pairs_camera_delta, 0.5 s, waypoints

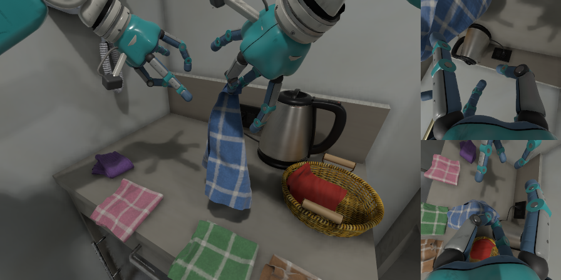R 40 -88 322, -40 30 87, 82 -30 48, 0, tips 0 -3 124, 75 0 122, 0 6 128, -75 0 122. L -65 -134 408, 62 36 70, -71 63 31, 29, tips 0 22 123, 88 0 115, 0 -21 123, -94 0 111. Base. Head 17 32. Camera 507, 0 -85 -52

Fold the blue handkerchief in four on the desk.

R: position x=+0 y=+0 z=+0 rotation rx=+0.1 ry=+0.0 rz=+0.0 thumb thumb_x=+0 thumb_y=+18 thumb_z=-13 index index_x=+0 index_y=+0 index_z=+0 middle middle_x=+0 middle_y=-32 middle_z=-21 ring ring_x=-1 ring_y=+0 ring_z=+0 | L: rotation rx=+0.0 ry=+0.1 rz=+0.1 grip=+4 thumb thumb_x=+0 thumb_y=+1 thumb_z=+0 index index_x=+4 index_y=+0 index_z=-4 middle middle_x=+0 middle_y=-2 middle_z=+0 ring ring_x=-2 ring_y=+0 ring_z=-2 | base forward=+0 left=+0 turn_left=+0.0
